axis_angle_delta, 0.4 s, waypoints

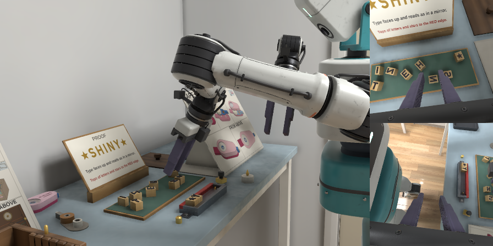R 260 -48 179, 4 50 -87, 100 -8 0, 40. L 534 40 70, 48 -5 -88, -11 -99 0, 36. Base. Camera 65 996 391, 40 -90 -18, -91 -40 -3

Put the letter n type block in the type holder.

right position: 0.0 0.0 0.0
left position: 0.0 0.0 -3.2; rotation: -0.48 -0.12 0.87 0.2
base: 0.0 0.0 0.0
